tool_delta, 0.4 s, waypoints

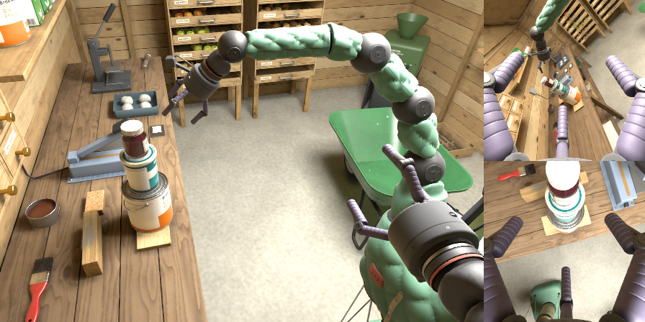R -178 505 844, -66 75 -1, -38 -33 86, 102. L 212 343 384, -15 7 99, 93 34 12, 102. Camera 958, 1 63 78, 100 -1 0

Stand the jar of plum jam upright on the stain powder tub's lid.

R496498491501499500500 L500499500500500500500
